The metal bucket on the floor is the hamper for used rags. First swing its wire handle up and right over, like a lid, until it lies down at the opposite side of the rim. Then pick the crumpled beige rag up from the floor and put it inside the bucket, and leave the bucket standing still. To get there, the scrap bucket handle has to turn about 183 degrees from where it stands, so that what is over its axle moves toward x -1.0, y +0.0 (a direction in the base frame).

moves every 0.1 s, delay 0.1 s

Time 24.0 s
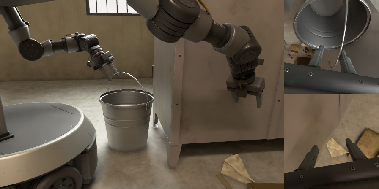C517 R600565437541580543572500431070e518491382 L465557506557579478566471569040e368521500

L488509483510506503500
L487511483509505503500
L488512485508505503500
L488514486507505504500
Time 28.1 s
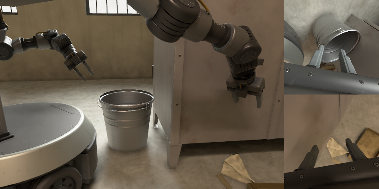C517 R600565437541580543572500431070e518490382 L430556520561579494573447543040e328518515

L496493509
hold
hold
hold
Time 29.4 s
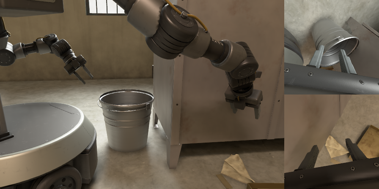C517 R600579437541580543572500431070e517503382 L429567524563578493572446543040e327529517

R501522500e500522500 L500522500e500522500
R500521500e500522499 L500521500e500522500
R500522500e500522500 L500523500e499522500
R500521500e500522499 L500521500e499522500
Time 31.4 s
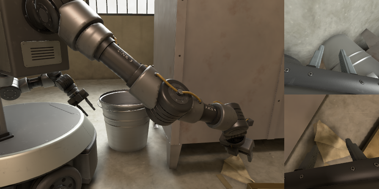C517 R600624437541580543572500431070e517548383 L429612524563578493572446543040e326574516

R500517500e500521496 L500516500e501521504
R500511500e500516496 L500511500e501516504
R500505500e500508498 L500506500e500508502
L500502500
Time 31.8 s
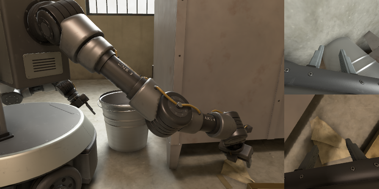C517 R600629437542580543572500431070e517554381 L429616524563578493572446543040e327580518

hold
hold
R500502501
R500510508500498500500
R500519515500497500500
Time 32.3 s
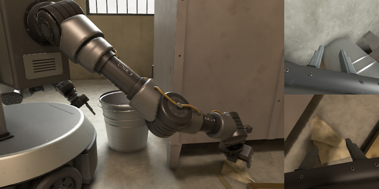C517 R600629437541580543572500431070e518554383 L429617524562578493572446543040e327580518

R500524515500497500500
R500524509500498500500
R500520503
R500516501500500500460
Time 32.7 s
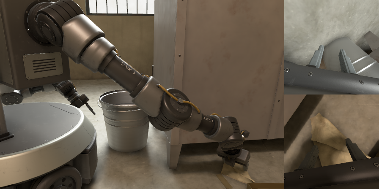C517 R600639442540580545575500434070e520554395 L429617524562578493572446543040e327580518

R500509500500500500460
R500505500500500500490
R499504500500500500490
R497503501500500501490
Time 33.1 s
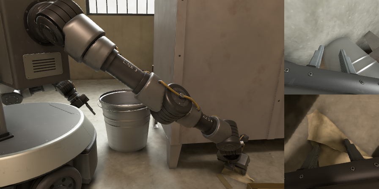C517 R601641442540580545575500434060e521553399 L429617524563578493572446543040e327580518

R497503501500500501490
R497503501500499501490
R497503501500499501490
R497503501500500501490
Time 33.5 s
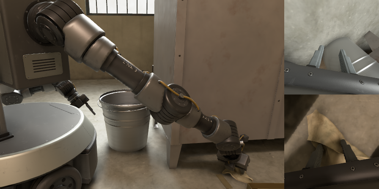C517 R601641442541580545575499434042e521553399 L429617524563578493572446543040e327580518

R497503501500500502490
R497502501501500502490
R498496501501500501490
R500489501500500501490
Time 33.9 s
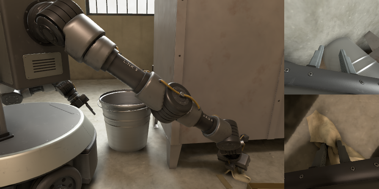C517 R601641442540580545575499434027e522552400 L429617524563578493572446543040e327580518

R504479500500500501490
R509471500500500500491
R510471500500500500494
R511474500500500500495
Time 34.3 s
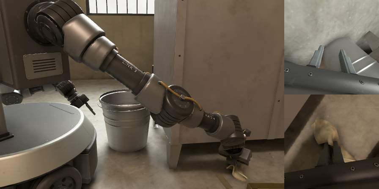C517 R603633442540580544575500433009e522551392 L429617524562578493572446543040e327580518

R508484500
R503493500
hold
hold
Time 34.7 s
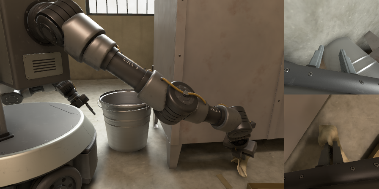C517 R605627442540580544575500434008e523549391 L429617524562578493572446543040e327580518

hold
hold
R500499500 L500499500
R500496500e502494500 L500496500e500497499
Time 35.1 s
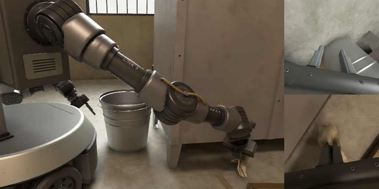C517 R605627442540580544575500434008e523549391 L429617524562578493572446543040e327580518

R500492500e502490500 L500492501e500492499
R501487500e501486501 L500488500e499487499
R500484500e500483501 L500484500e499483500
R500479500e500479500 L500479500e500479500
